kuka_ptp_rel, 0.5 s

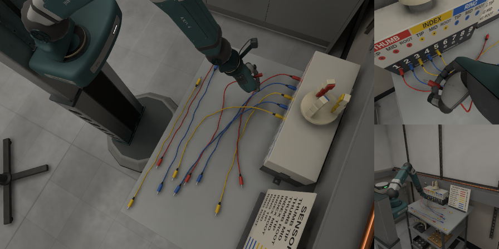R joints -12 50 107 -7 88, 627 152 127, 25 67 -70, 49 -71 -50, 1, tips 18 35 106, 19 56 107, 7 45 62. Torso joints 809. Base. Camera 642 -305 945, -22 25 -94, 94 33 -13

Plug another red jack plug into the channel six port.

PTP_REL {A1 4.74, A2 2.40, A3 -3.32, A4 5.96, A5 15.62}
GRIP(0.0)
SET_thumb({thumb_x 1.2, thumb_y 0.7, thumb_z 0.1})
